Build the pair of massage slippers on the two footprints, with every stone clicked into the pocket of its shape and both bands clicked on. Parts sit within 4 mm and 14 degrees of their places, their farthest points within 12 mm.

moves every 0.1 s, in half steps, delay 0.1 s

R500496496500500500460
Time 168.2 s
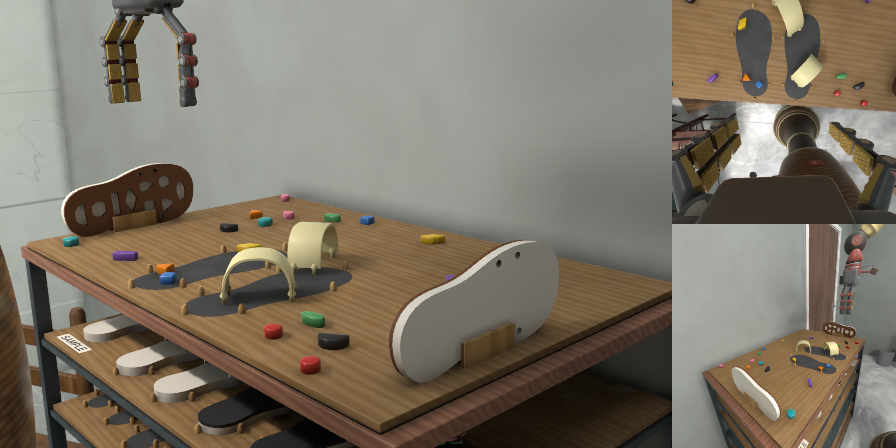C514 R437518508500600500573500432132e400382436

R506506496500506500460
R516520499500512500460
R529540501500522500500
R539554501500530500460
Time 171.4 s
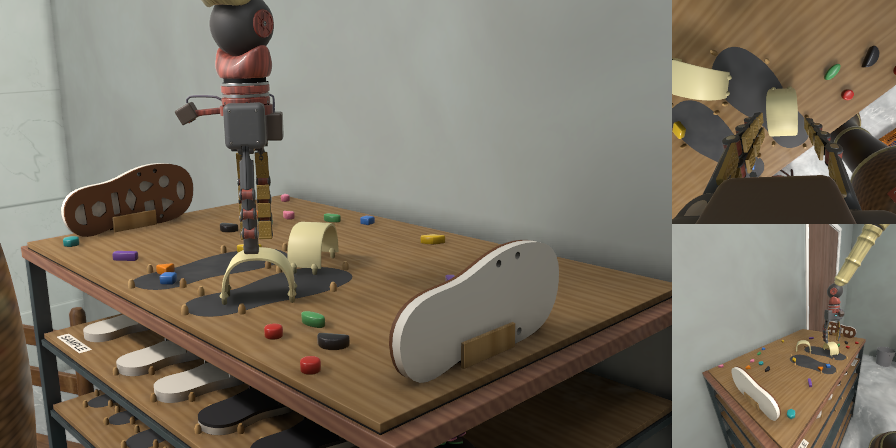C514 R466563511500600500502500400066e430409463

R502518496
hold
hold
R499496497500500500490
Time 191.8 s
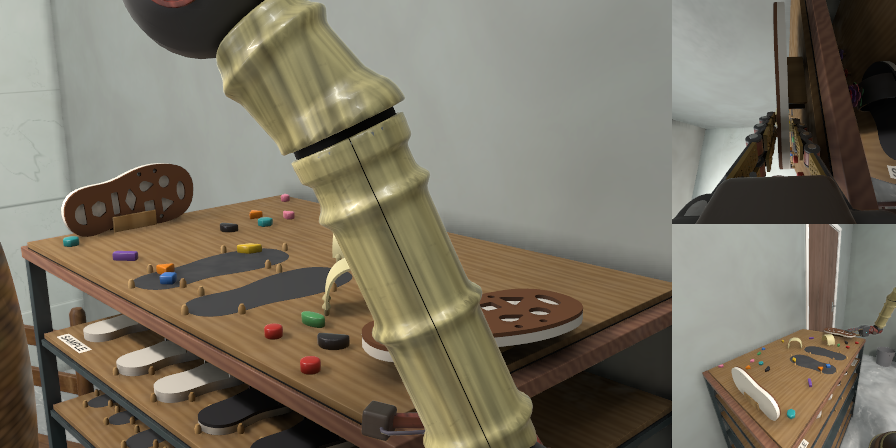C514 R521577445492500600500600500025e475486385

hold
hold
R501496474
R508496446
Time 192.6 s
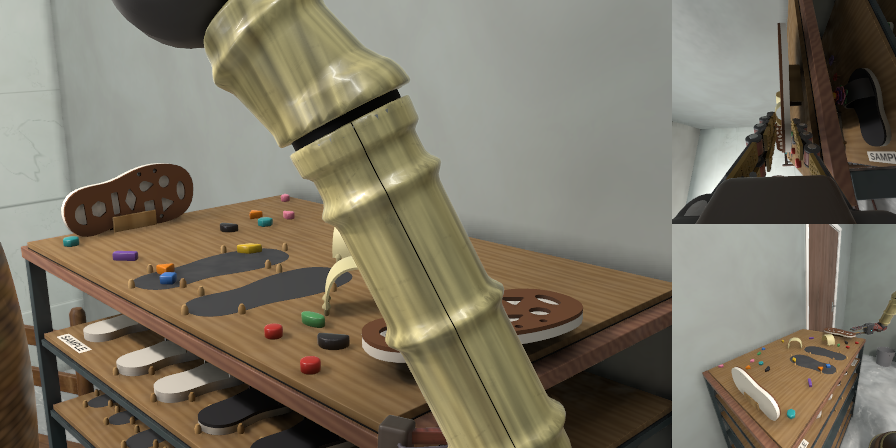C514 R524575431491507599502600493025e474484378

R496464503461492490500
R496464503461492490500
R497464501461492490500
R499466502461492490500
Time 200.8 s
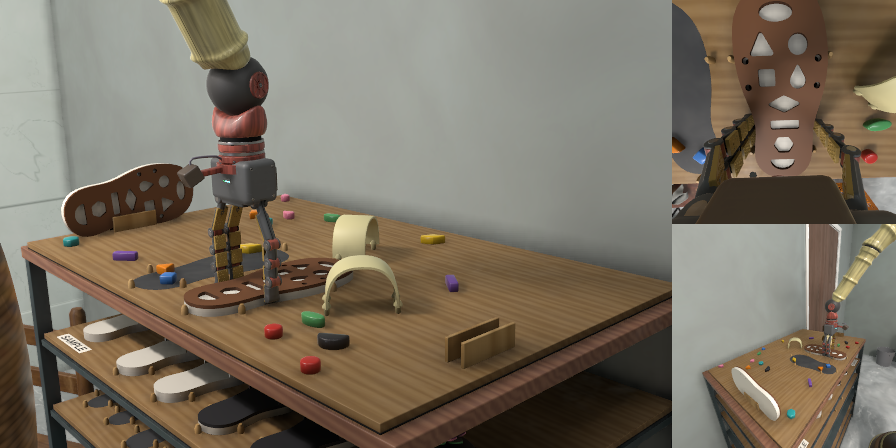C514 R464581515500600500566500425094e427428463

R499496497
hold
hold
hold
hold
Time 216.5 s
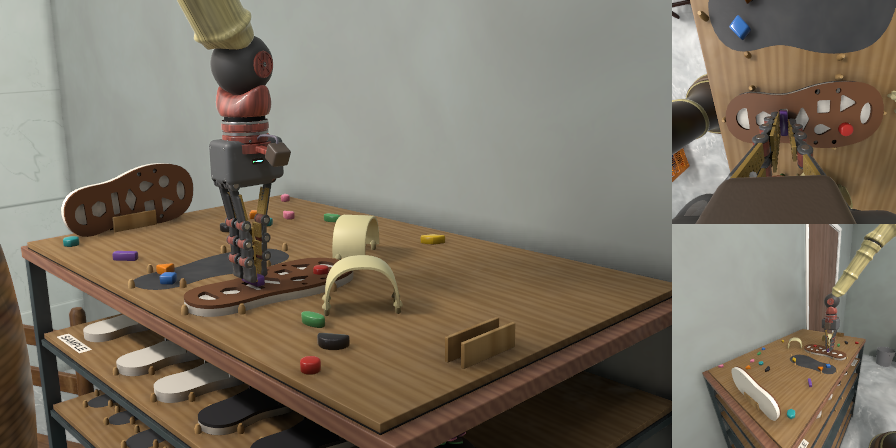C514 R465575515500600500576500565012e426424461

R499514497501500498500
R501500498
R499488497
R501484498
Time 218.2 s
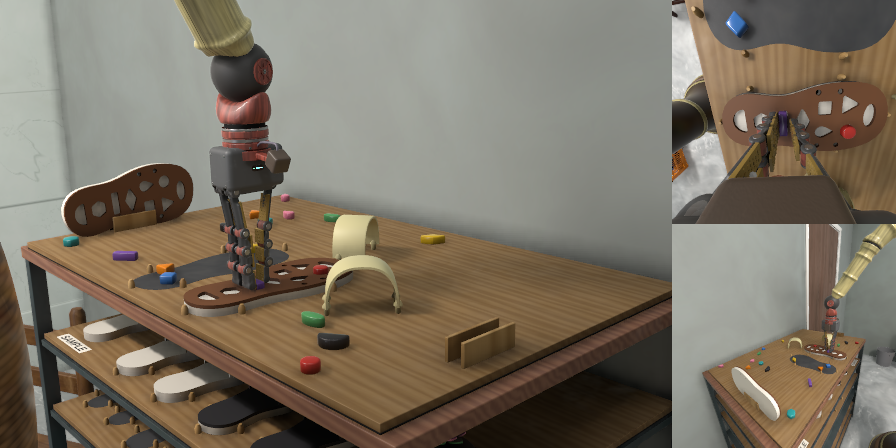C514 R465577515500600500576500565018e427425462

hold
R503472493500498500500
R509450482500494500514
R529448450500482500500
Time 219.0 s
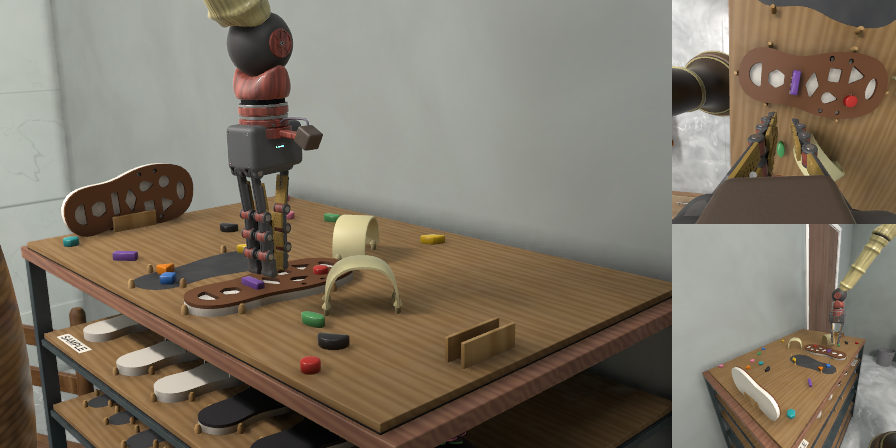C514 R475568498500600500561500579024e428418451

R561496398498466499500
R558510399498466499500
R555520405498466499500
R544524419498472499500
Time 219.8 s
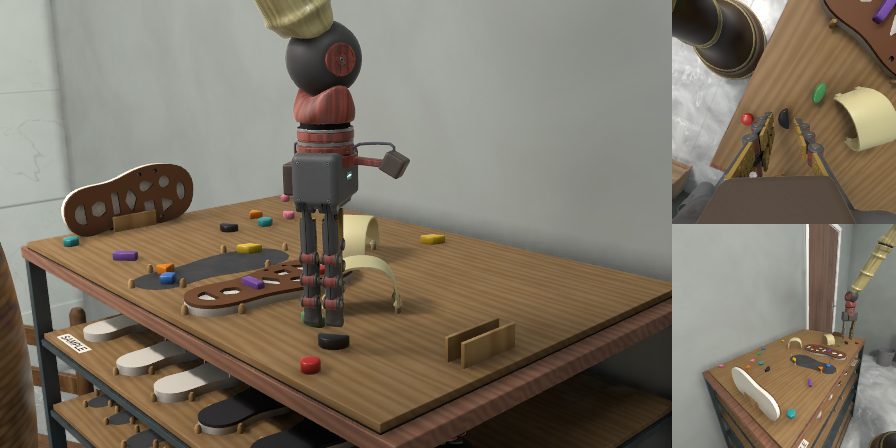C514 R493572467499600500528500596032e440418436

R496498498
hold
hold
hold
hold
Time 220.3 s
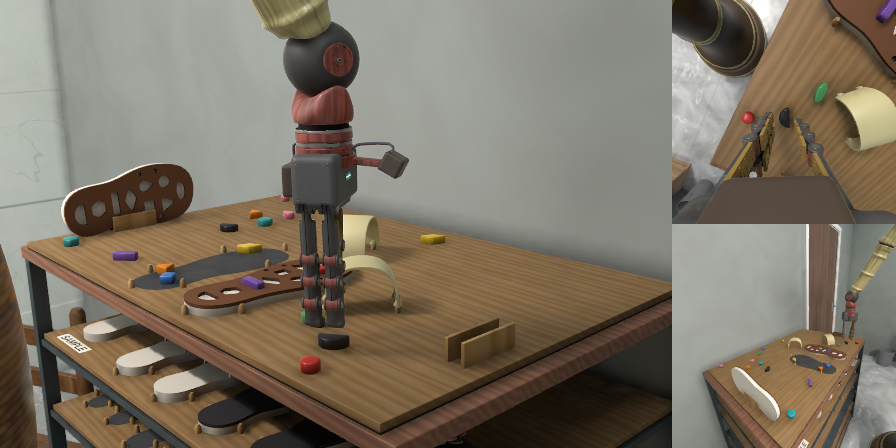C514 R493573467500600500528500596032e440419436

hold
R497496501
hold
hold
hold
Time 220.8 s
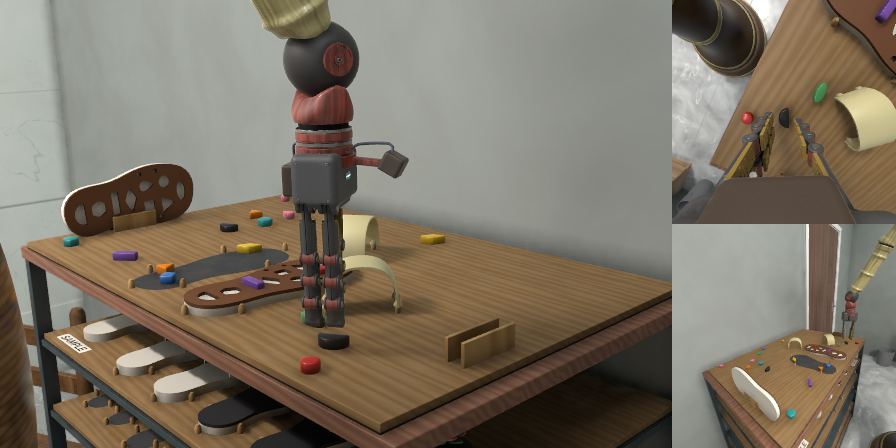C514 R493572467500600500528500596032e439419436

R498514499500498500500
R498530499500496500481
R496534498
R498524499
R498512499500500500500
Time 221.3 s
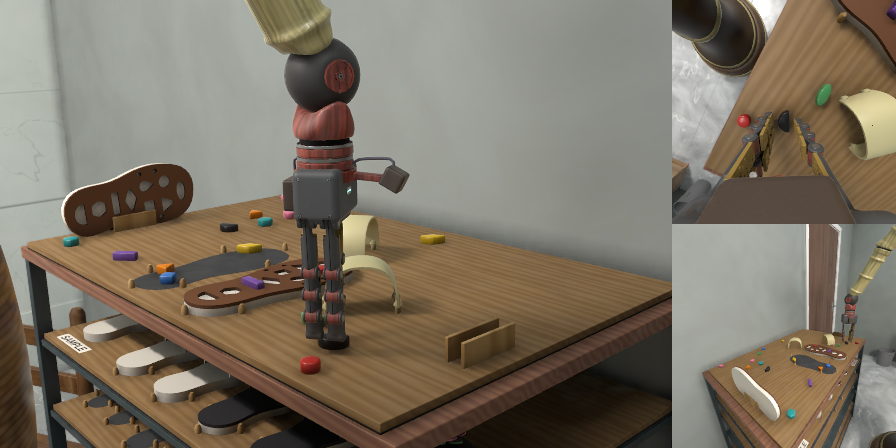C514 R493577467500600500526500597032e442422437

hold
hold
R496496498500500500490
hold
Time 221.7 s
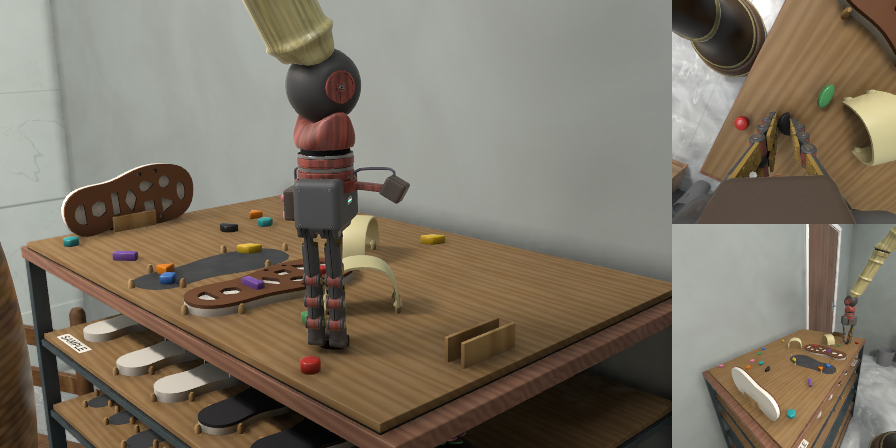C514 R493579467500600500526500597019e443423438

R498494499
R498474499
R495454502500504500500
R473446523500514500500
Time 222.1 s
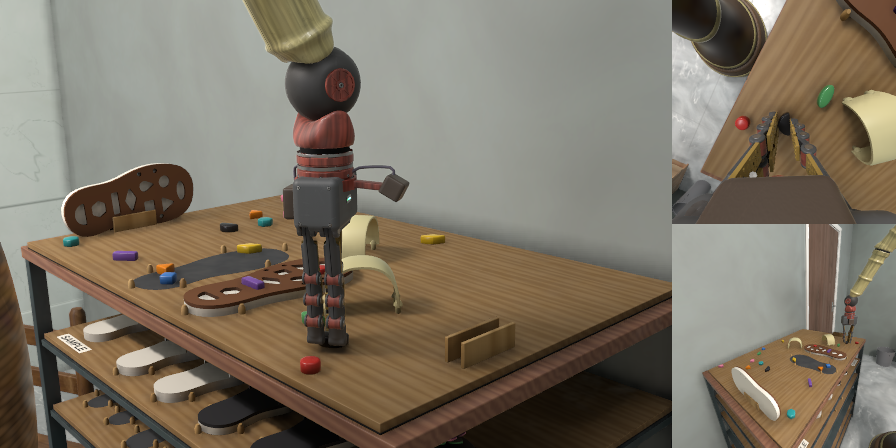C514 R493578467500600500526500597019e442422437

R446454543500524500500
R428466561500528500500
R420478568500530500500
R419486572499530502500
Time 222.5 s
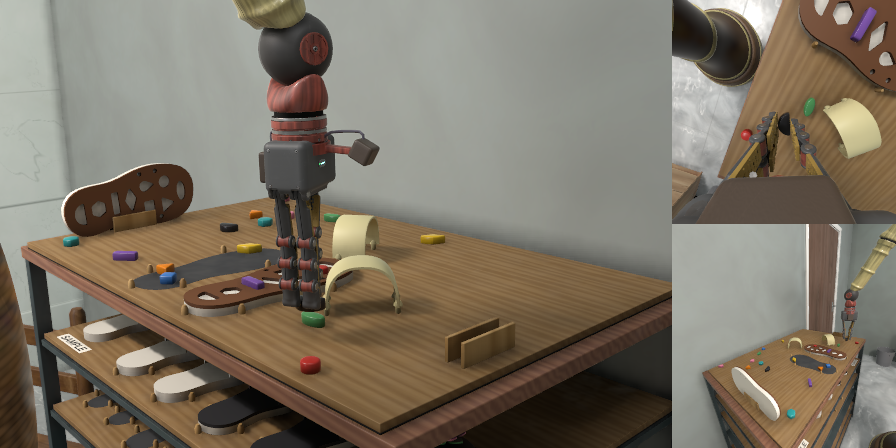C514 R484569474501600500539500592018e433415439

R419492570501530503500
R420498568502530501500
R418506567502530501500
R421510566502528501500
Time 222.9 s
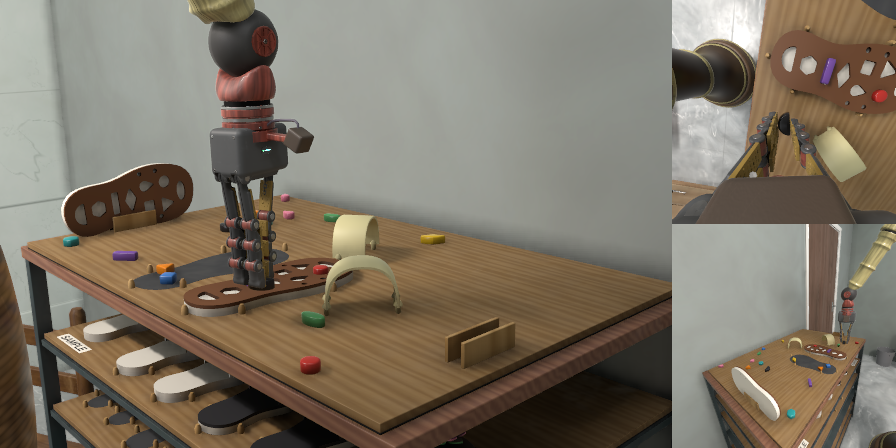C514 R468568489501600499558500581018e425413446

R427514563503526504500
R441518549503522504500
R457518535502518501500
R476512517502510501500
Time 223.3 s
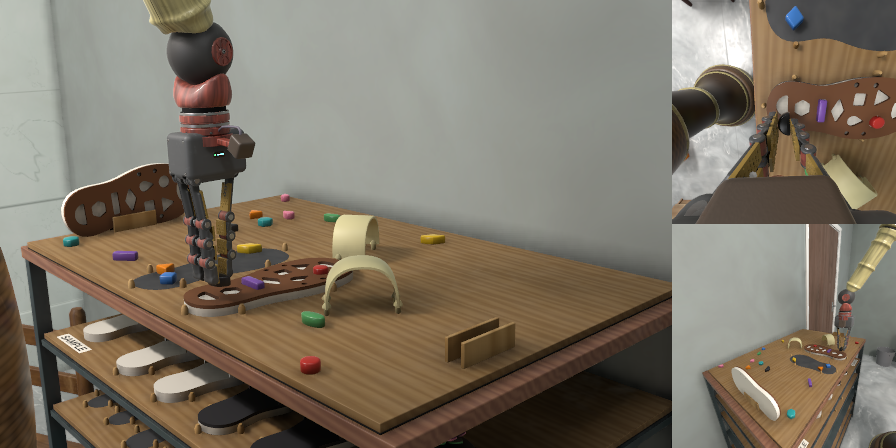C514 R453571502500600499572500569018e419415454

R490506506502504501500
R498500499502502501500
hold
hold
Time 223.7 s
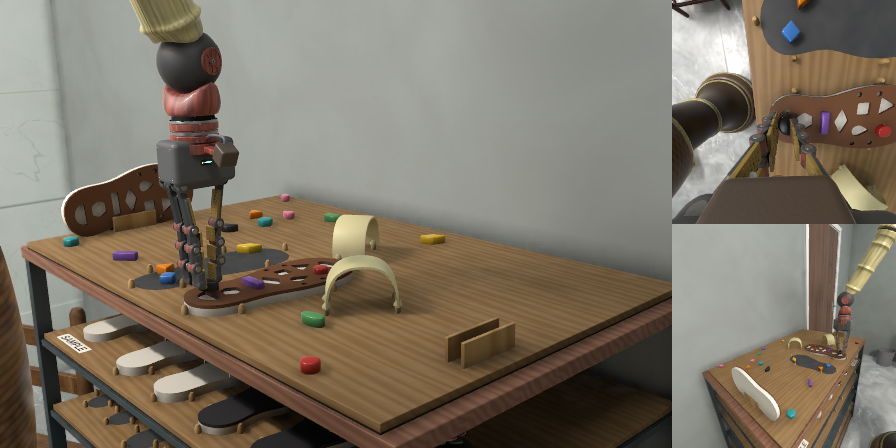C514 R450573505500600500576500565018e418417456

hold
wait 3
R502496496
hold
hold
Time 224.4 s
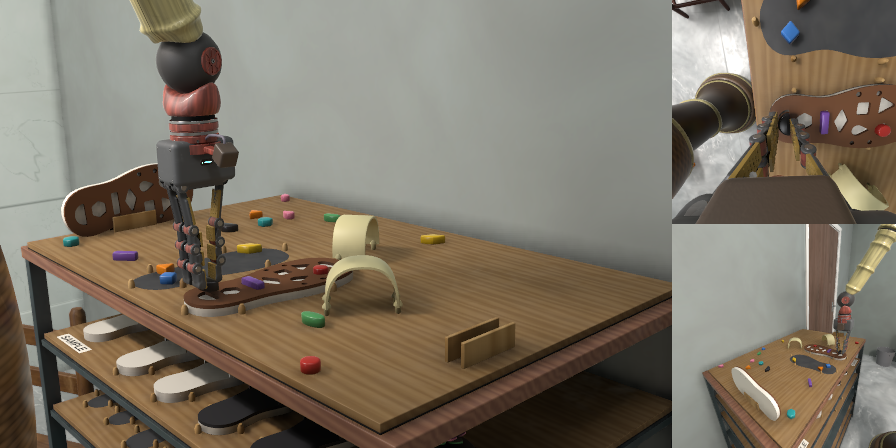C514 R450573505500600500576500565018e418417456

hold
R499504497
R499510497
R499514497
R501512498
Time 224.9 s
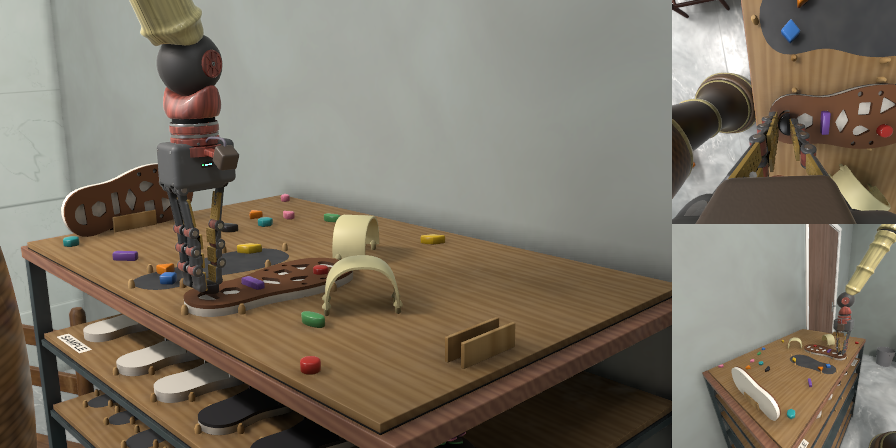C514 R450574504500600500576500565018e419418456

R500514496
R500514496
R500500496
R500488496
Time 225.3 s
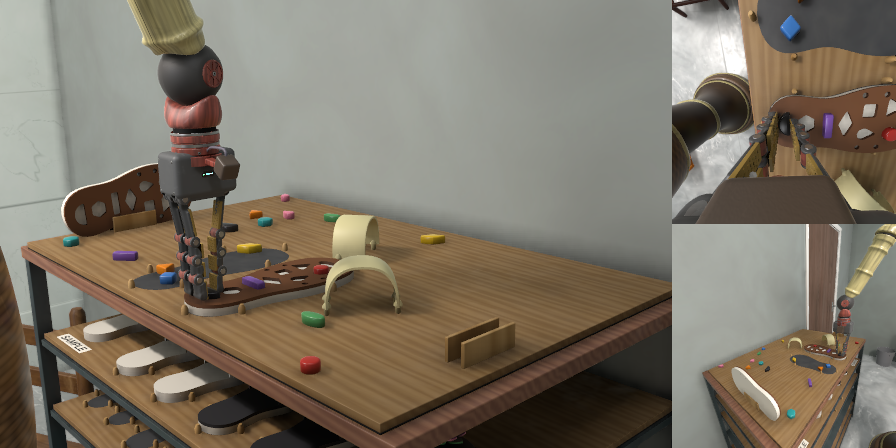C514 R450577505500600500576500565019e419419458

R500486496
R499486497
hold
hold
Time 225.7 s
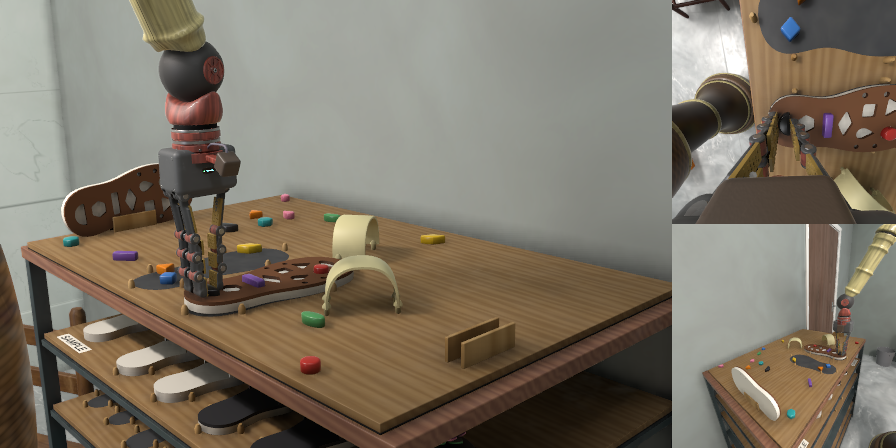C514 R450576505500600500576501565019e419418457

hold
hold
R501502498501500498510
R502508496501500498506
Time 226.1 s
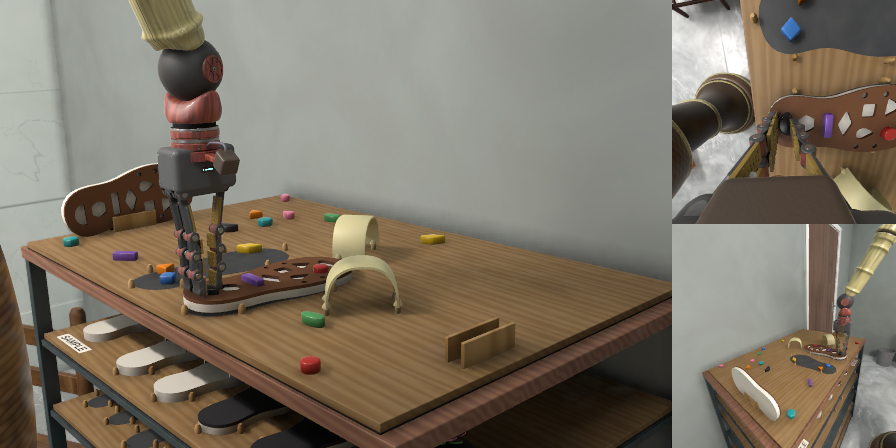C514 R450575505500600499576501565018e419418457

R500506496
R500500496502500501500
hold
hold
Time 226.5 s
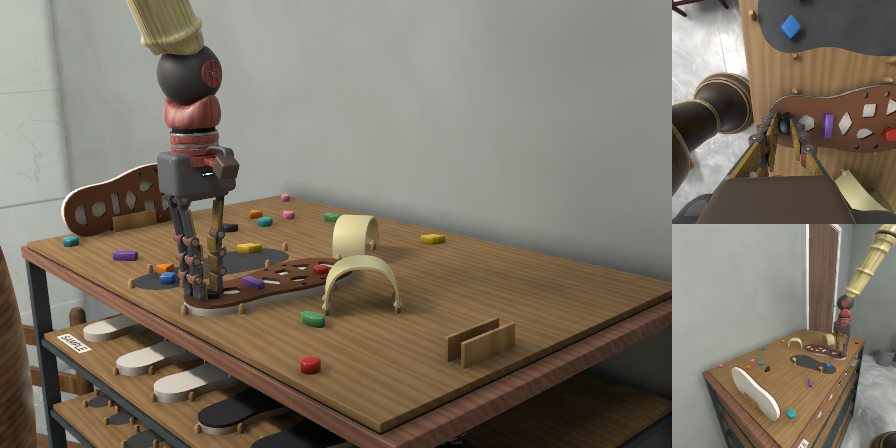C514 R450577504500600500576500565022e419419457

hold
hold
R498476499
R496458505
R482456533500498500500
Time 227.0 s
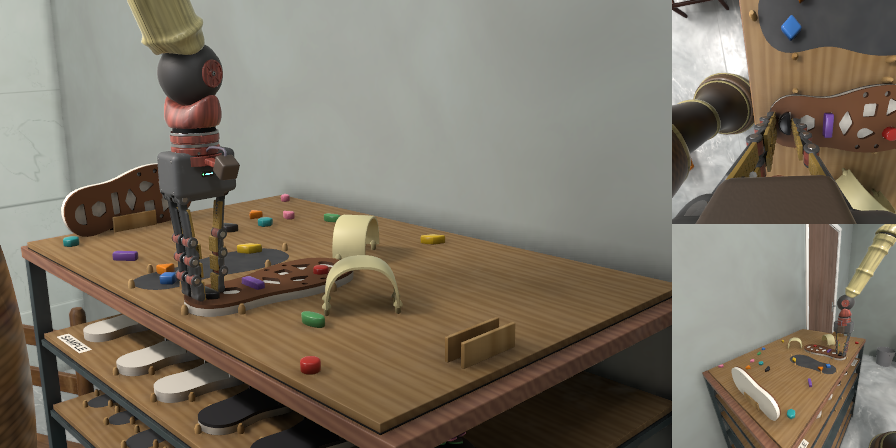C514 R450576504500600500576500565025e419418457

R464470565500498500506
R454484586500496500500
R449490591500496500500
R448496588499496502500
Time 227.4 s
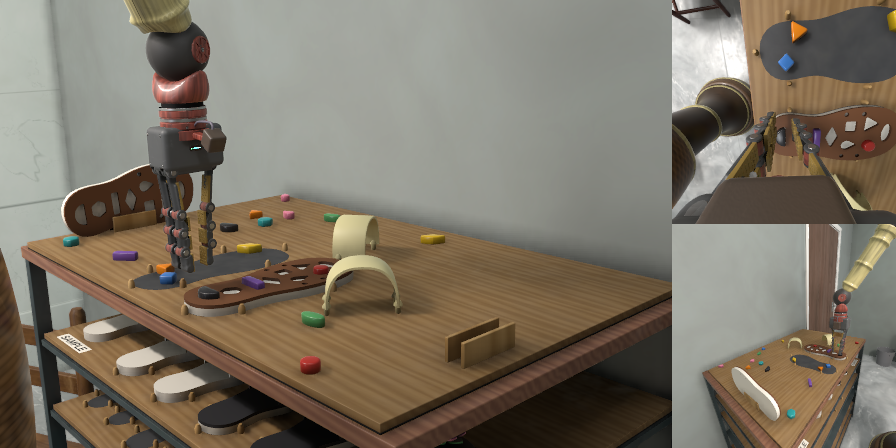C514 R444569516500600500575500566025e414416460

R450498585502496501500
R454504582502496501500
R456508577
R465512563502498501500
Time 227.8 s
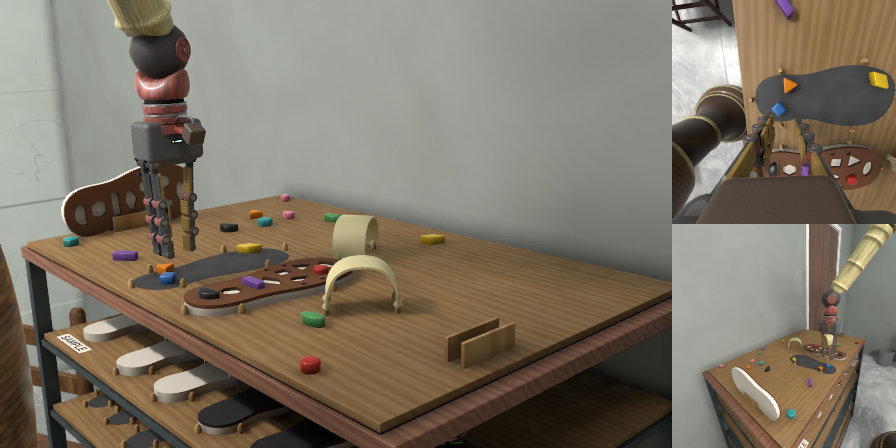C514 R433570534501600499573500568031e409421471

R474512545
R485506526
R493500510
hold
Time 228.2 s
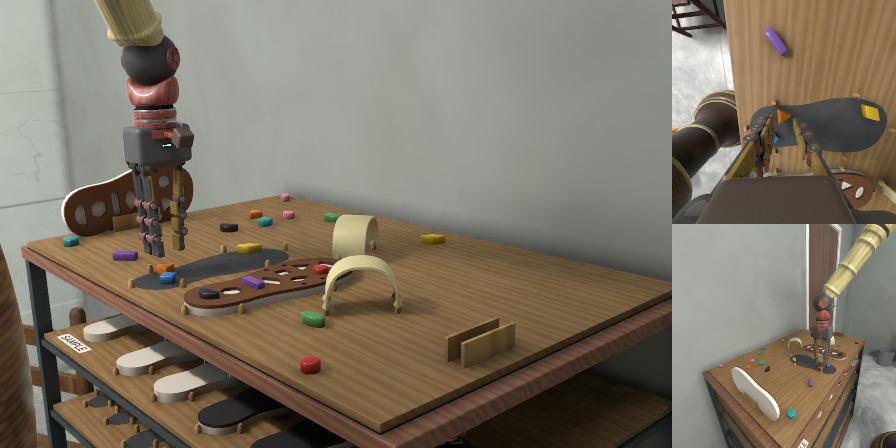C514 R428573545500600499572500569031e407426477

hold
hold
hold
R499512497500498500500
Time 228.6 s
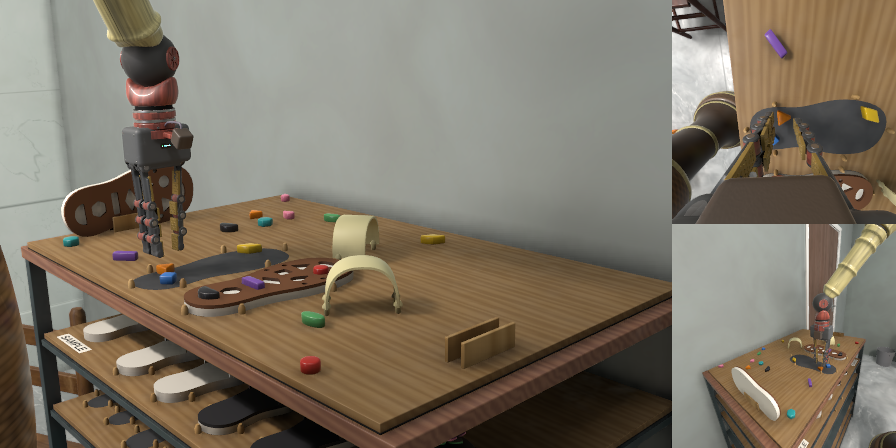C514 R427573546500600500572500569031e407426478

R499526497500496500488
R499532497
R501524498
R501510498502500501500
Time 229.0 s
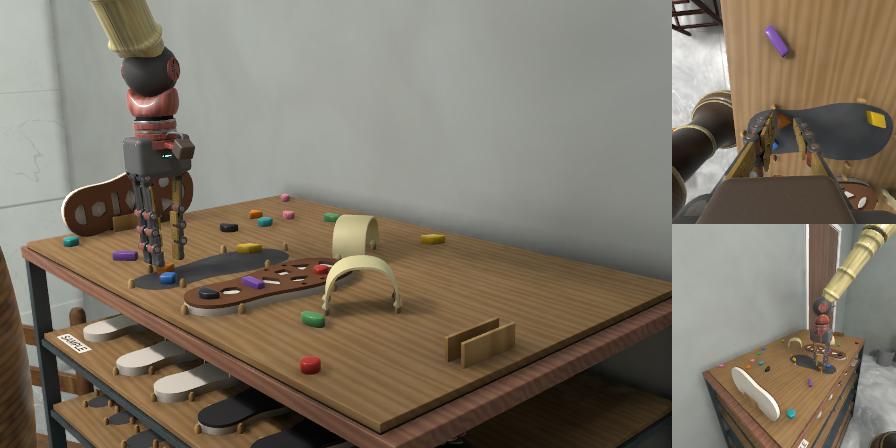C514 R427577546500600499571500570031e407429480

R500500496
R499498497501500498486
hold
R501498498500500500500
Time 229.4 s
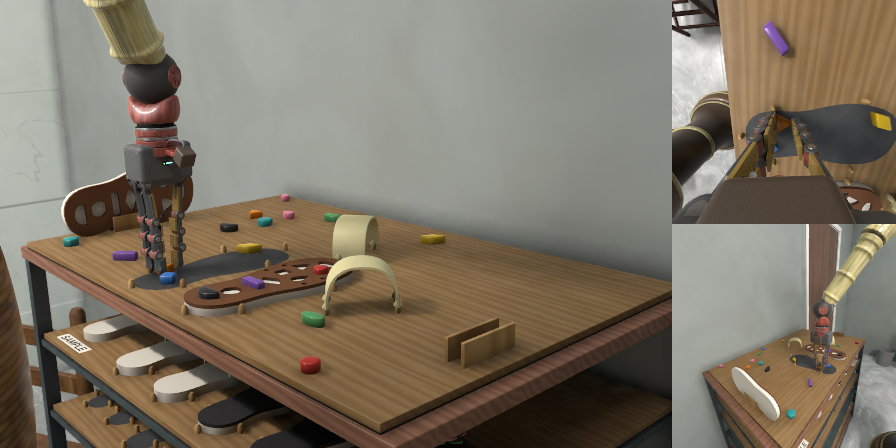C514 R427579546500600500571500570024e408430480

hold
R501486498
R501466498
R518450495
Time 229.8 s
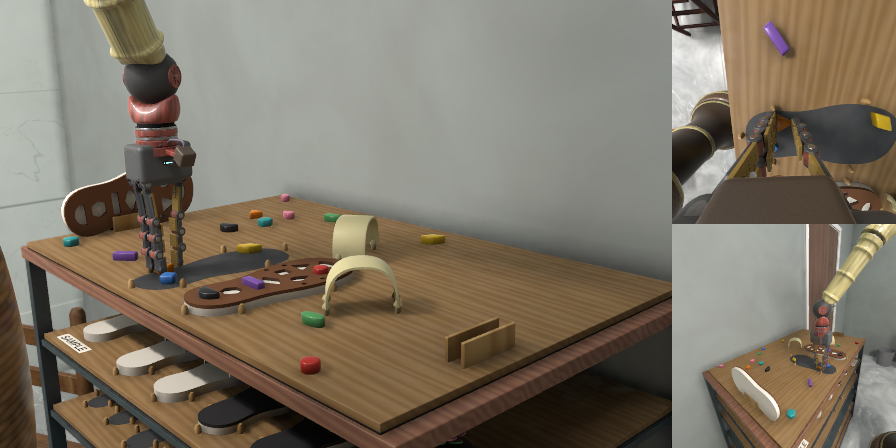C514 R427579546500600500571500570024e408430480

R547448490500502500500
R577460484499504502500
R595470484500504500500
R599482484500504500500
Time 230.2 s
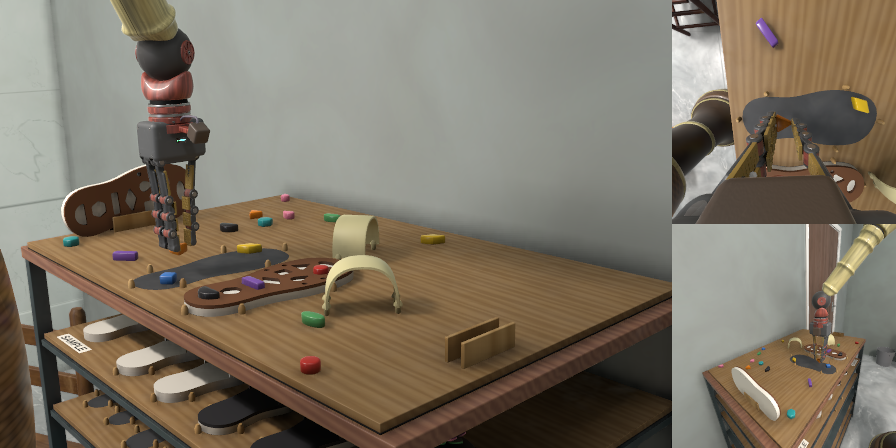C514 R436570544500600500572500570024e411425476

R599488484
R600494482501504498500
R602500483499504497500
R600506482499504497500
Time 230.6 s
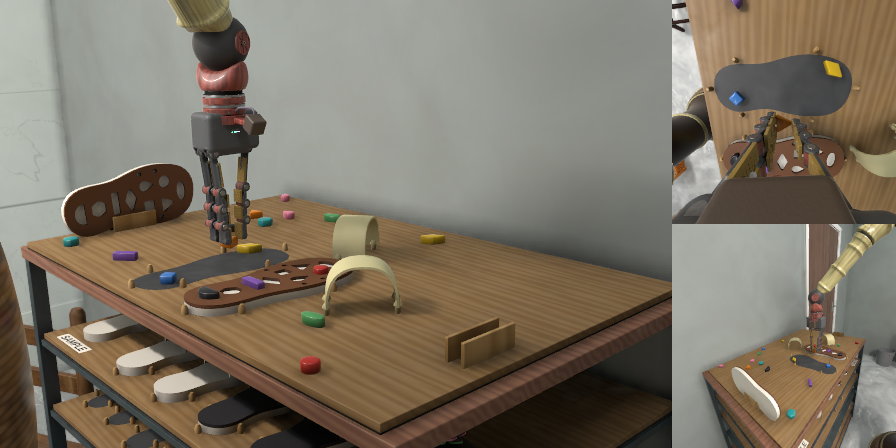C514 R456568542499600500574501568024e421426474

R594512481501504498500
R580514486
R562514488501502498500
R539512492
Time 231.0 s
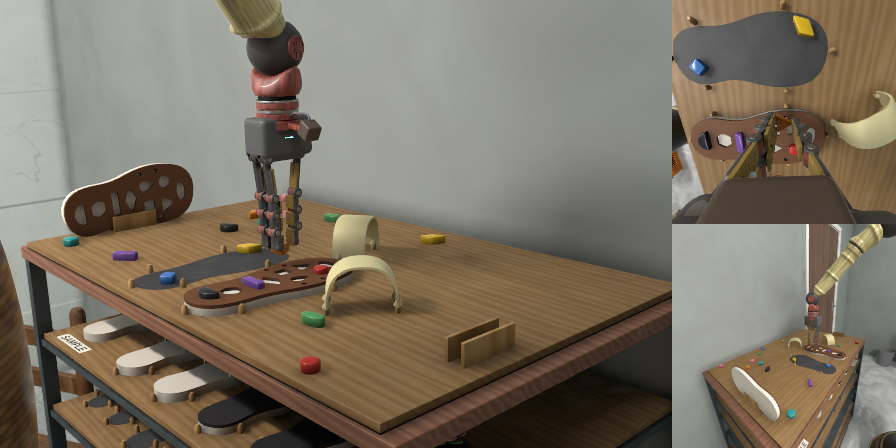C514 R476570539499600500575500566024e432431473

R521506494
R506502496
hold
hold
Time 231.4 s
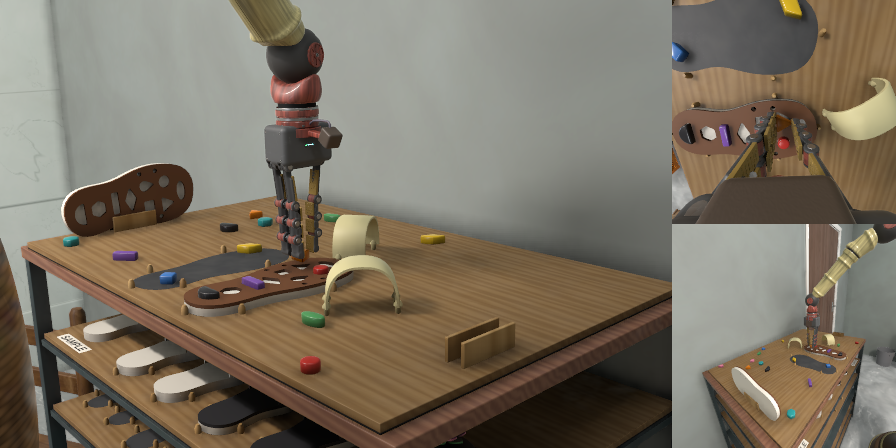C514 R481573538500600500576500566024e435434473

hold
R499502497500502500500
R499508497
R499512497
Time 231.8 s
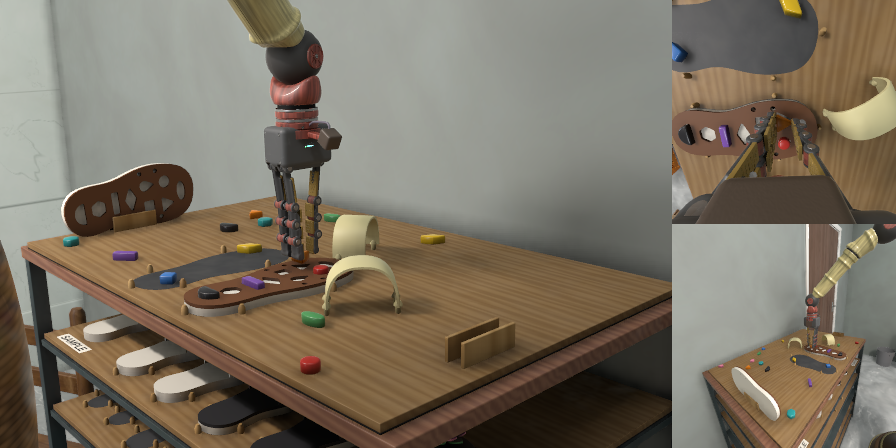C514 R481573538500600500576500565024e435434474

R501512498
R501514498
R499514497
R499500497
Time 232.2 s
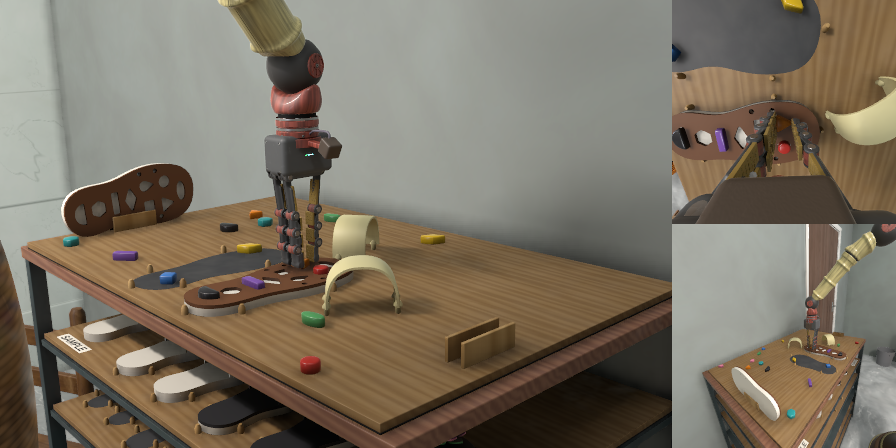C514 R481576538500600500576500565024e436437475

R499490497
R499488497
R499486497
hold
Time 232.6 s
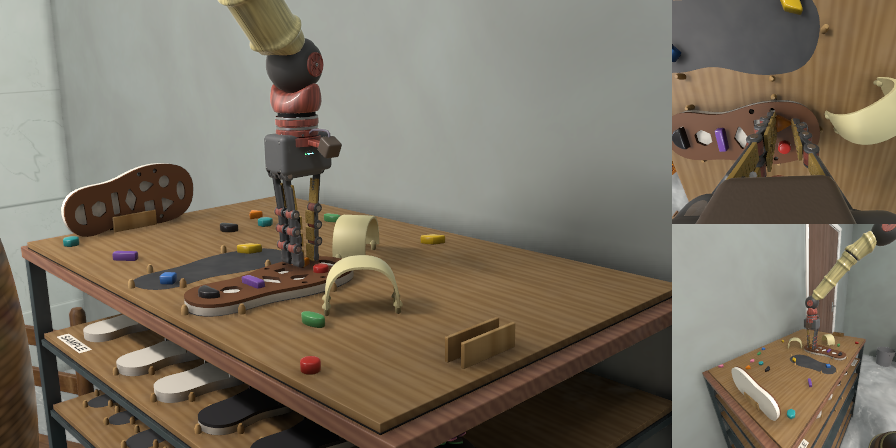C514 R481576538500600500576500565024e436436474

hold
hold
hold
R501502498499500502510
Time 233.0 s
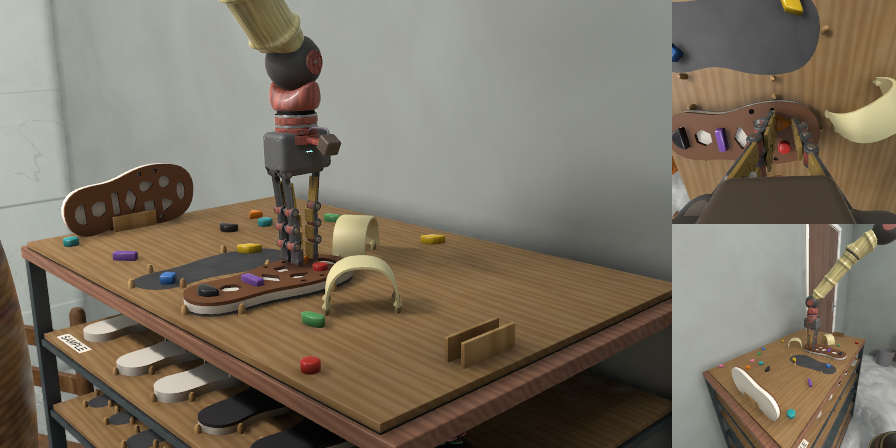C514 R481575538500600500576500565024e435435474

R499508497499500502506
R500506496500500500500
hold
Re500524500
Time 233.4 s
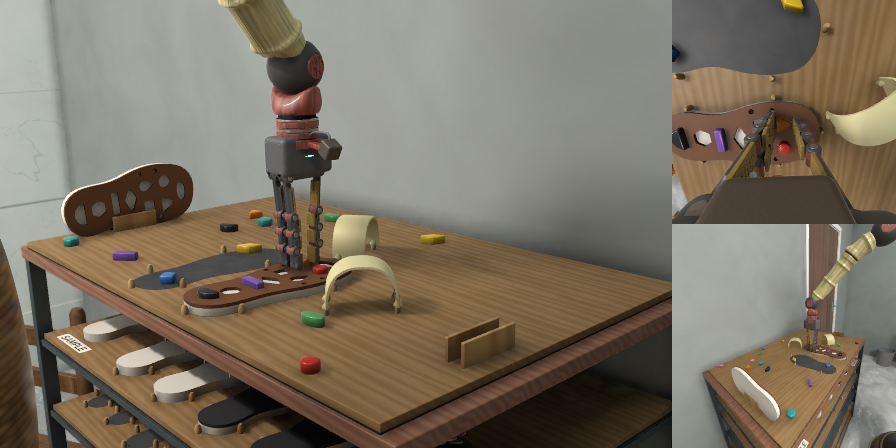C514 R481577538500600500576500565031e436437475

hold
hold
hold
R498474499500498500500
R494454504500494500500
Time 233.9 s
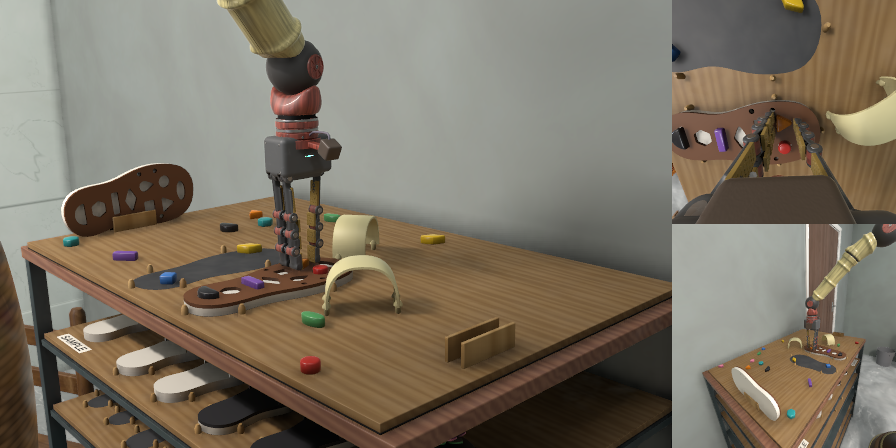C514 R481577538500600500576500565030e435437474

R483454521500482500500
R469476536500472500504
R463490549500464500500
R464494551500462500500
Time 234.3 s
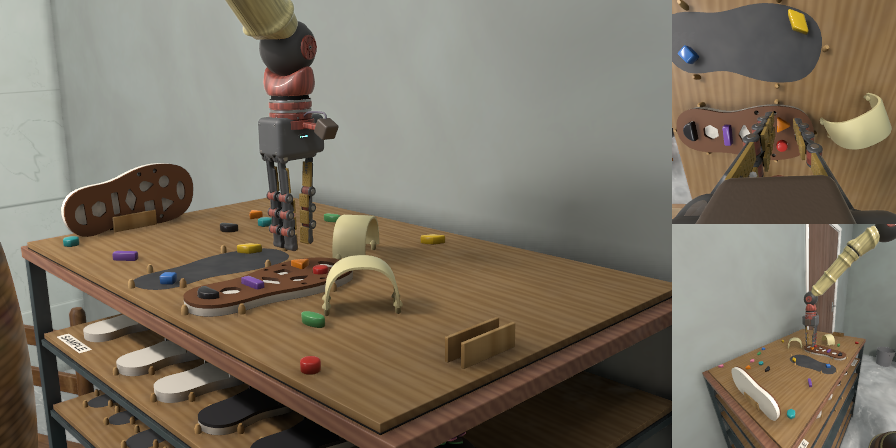C514 R478570542500600500568500573030e432434475

R464494551500462500500
R463494549502464501500
R463494549502464501500
R463496549502464501500
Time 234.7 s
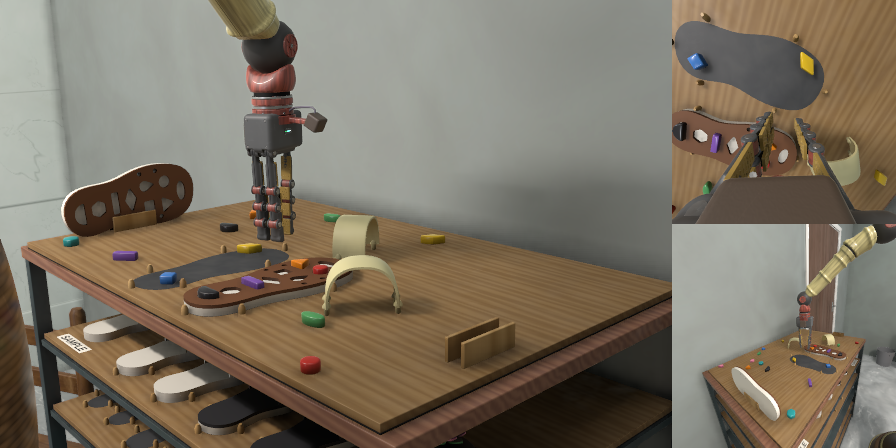C514 R471569554500600500546500589034e429436480

R463500549502462501500
R463504549500462500500
R464506547500464500500
R465508545502466501500
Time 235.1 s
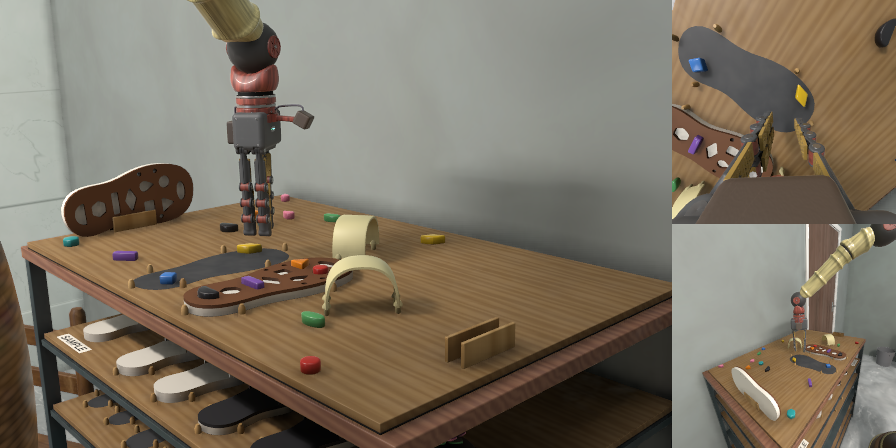C514 R463570564500600500521500598034e425441486

R474506536502472501500
R482506524502480501500
R489502513502488501500
R494500504
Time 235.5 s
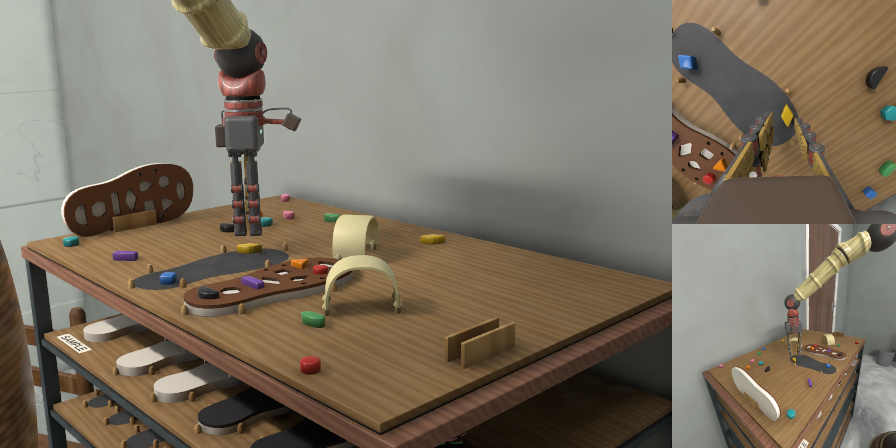C514 R457572573500600499501501600034e423445491

hold
hold
hold
R501512498
R501526498501498498481
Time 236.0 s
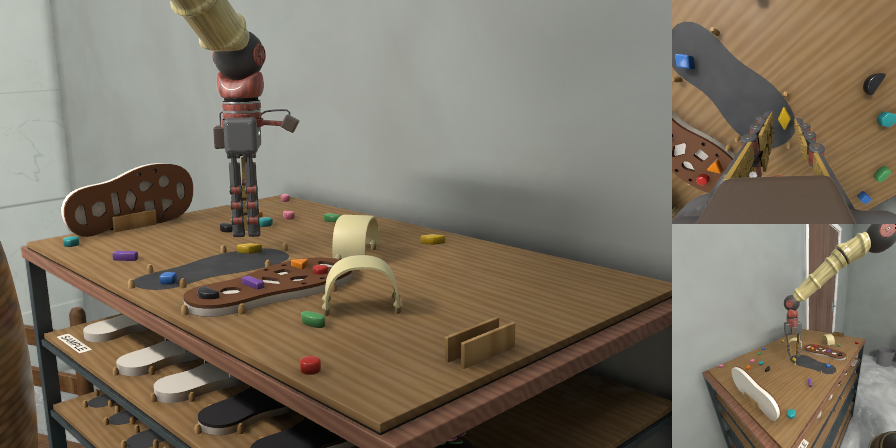C514 R456573573500600500499500600034e422446492

R501532498
R499524497500500500500
R499510497
hold
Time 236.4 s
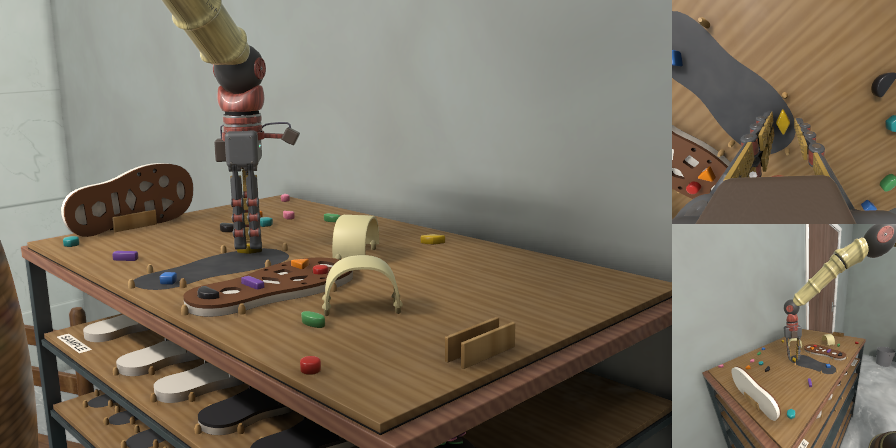C514 R457579574500600500498500600034e423450493

hold
R500496496500500500485
Re502522501
R499492497
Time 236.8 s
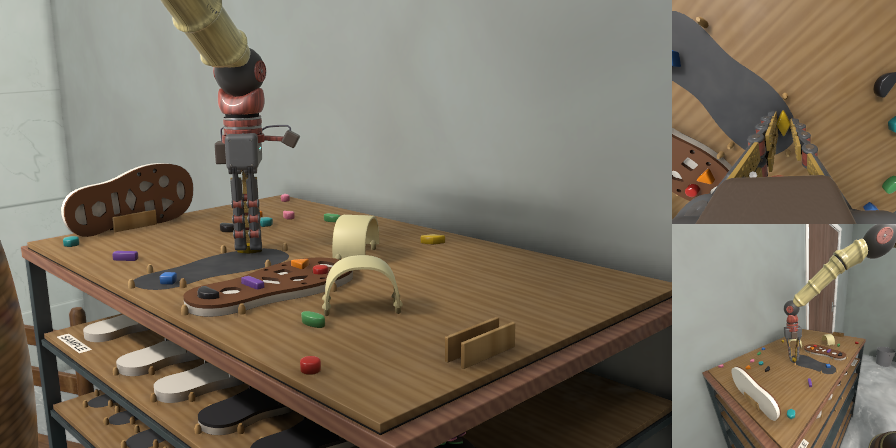C514 R457579574500600500498500600021e423450493

R500474496500502500500
R502454492500506500500
R508446470502516501500
R514454444500528500500
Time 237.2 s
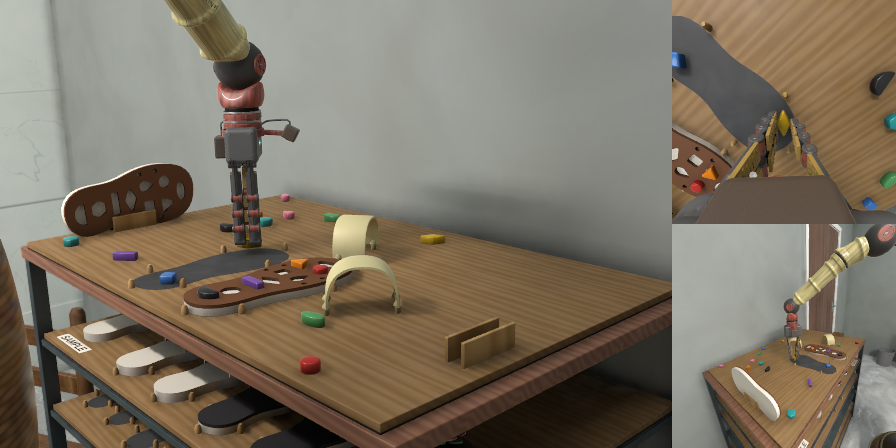C514 R457575573500600500500500600021e422448492

R520470423500536500500
R524478418500538500500
R523486416499538502500
R523488416497536501500
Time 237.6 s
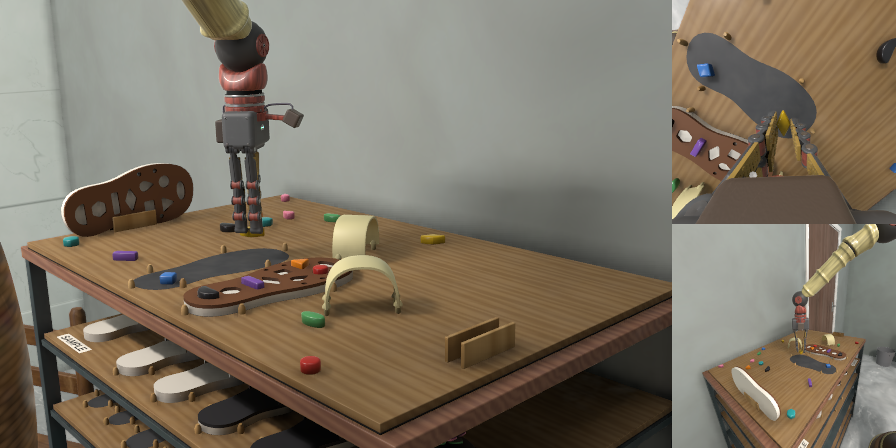C514 R460569560500600501523499597021e423437483

R521494415498536499500
R521496415498536499500
R521502415498538499500
R523504416500538500500
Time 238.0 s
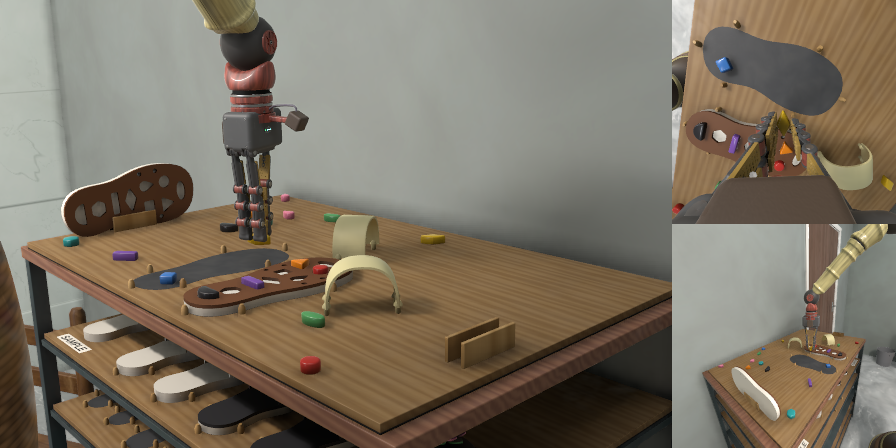C514 R465568543500600501547499588021e425429474

R522510417500536500500
R520510423500534500500
R514514438497528501500
R511514454497520501500
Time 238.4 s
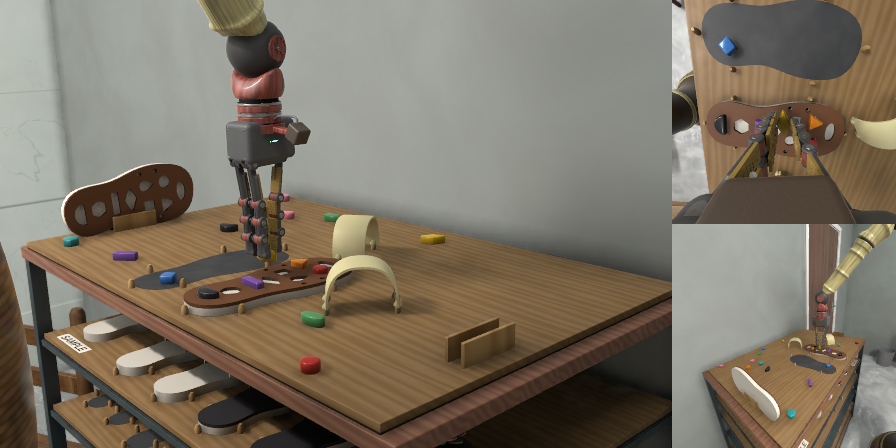C514 R469570527500600501569499573021e428425466

R508510475498512499500
R503504488
R501498494
hold
